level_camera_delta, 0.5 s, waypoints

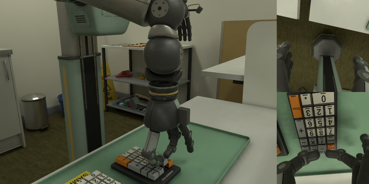R 51 285 452, 2 100 1, 63 -2 77, 9, tips 0 -15 129, 23 83 143, 0 12 131, -23 82 143. L 177 51 1041, 0 100 0, -53 0 -85, 126, tips 0 76 145, 23 -74 147, 0 -74 147, -23 -74 147. Base. Camera 327, 0 27 96, 100 2 0

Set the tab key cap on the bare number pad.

R501509499500499500491t500503498i500499500m500496497r500500500 L500500500500500500500 B500500500
